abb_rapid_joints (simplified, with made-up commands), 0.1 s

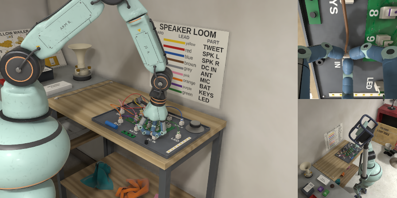R joints 38 41 112 22 31 -28, 349 -243 22, 0 18 -98, 86 -49 -9, 10, tips 0 -15 133, 11 6 133, -9 7 131. Torso joints 306. Base. Camera -412 -900 603, 69 61 -39, 67 -74 2
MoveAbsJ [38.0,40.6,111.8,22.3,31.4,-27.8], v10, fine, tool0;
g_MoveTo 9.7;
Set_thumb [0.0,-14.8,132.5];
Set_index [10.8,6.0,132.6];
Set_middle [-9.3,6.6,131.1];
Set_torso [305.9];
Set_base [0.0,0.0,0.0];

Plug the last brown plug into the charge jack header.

MoveAbsJ [38.1,40.6,111.6,21.7,31.2,-27.4], v30, fine, tool0;
g_MoveTo 0.0;
Set_thumb [0.0,-11.0,130.3];
Set_index [6.5,0.5,128.8];
Set_middle [-10.3,6.6,132.1];
Set_base [0.0,0.1,0.0];
